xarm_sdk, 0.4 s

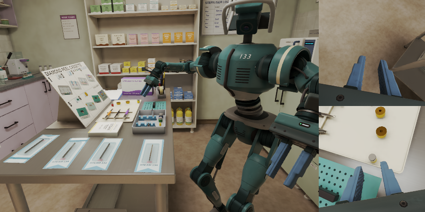R 352 -466 58, 63 -5 -78, -8 -100 0, 31. L 515 436 110, 64 -3 -77, -6 -100 -1, 24. Base. Camera 875 575 367, -50 -81 -32, -85 53 -3
right.set_servo_cartesian([351.7, -465.6, 57.9, -179.6, -39.0, -4.9])
right.set_gripper_position(238)
left.set_servo_cartesian([515.5, 436.0, 109.8, -179.2, -39.9, -3.9])
left.set_gripper_position(185)
base.move(0.0, 0.0, 0.0)

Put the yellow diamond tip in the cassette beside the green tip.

right.set_servo_cartesian([382.9, -470.3, 32.1, -179.5, -39.5, -5.0])
left.set_servo_cartesian([515.7, 436.0, 109.7, -179.2, -39.9, -3.9])
base.move(0.0, -0.1, 0.0)
